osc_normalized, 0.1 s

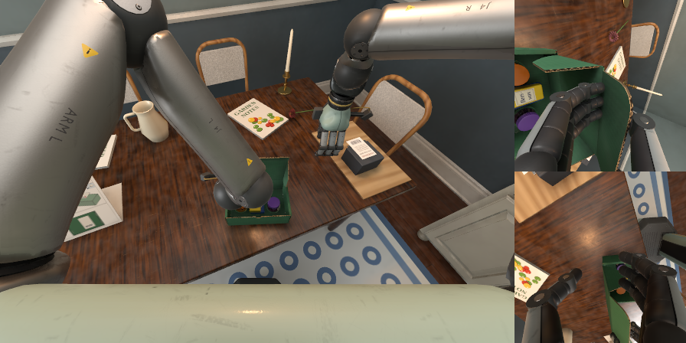R 550 -208 1044, 1 0 -100, -100 -1 -1, 55, tips 0 -37 145, 23 36 147, 0 36 146, -23 36 147. L 512 57 992, 80 2 -60, 60 1 80, 0, tips 0 14 146, 23 -3 143, 0 -2 144, -23 -2 143. Base. Head 0 55. Camera 124 -2 1497, 57 0 -82, 0 -100 0

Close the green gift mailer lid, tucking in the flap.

[0.004, 0.007, -0.001, 0.004, 0.014, 0.000, 0.11, 0.000, 0.000, 0.000, 0.000, 0.000, 0.000, 0.000, 0.000, 0.000, 0.000, 0.000, 0.000, 0.002, -0.001, 0.000, 0.000, 0.000, 0.000, 1.00, 0.000, 0.000, 0.000, 0.000, 0.000, 0.000, 0.000, 0.000, 0.000, 0.000, 0.000, 0.000, 0.000, 0.000, 0.000, 0.000, 0.000]
